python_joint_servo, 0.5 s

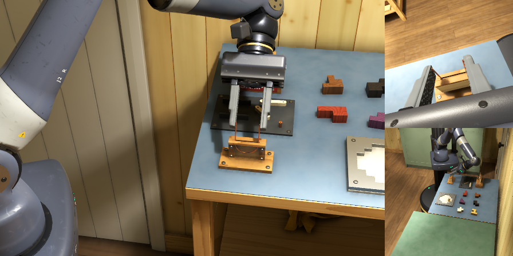R joints -23 51 65 -37 105 -42, 505 46 88, -30 -76 -58, -93 36 0, 42. Torso joints 445. Camera 288 -669 716, 12 75 -65, 98 -19 -4
arm.servo_j([-0.398, 0.891, 1.132, -0.649, 1.831, -0.733])
arm.gripper.move(0.042)
torso.move(0.445)

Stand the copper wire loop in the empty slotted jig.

arm.servo_j([-0.394, 0.904, 1.141, -0.639, 1.808, -0.720])
arm.gripper.move(0.036)
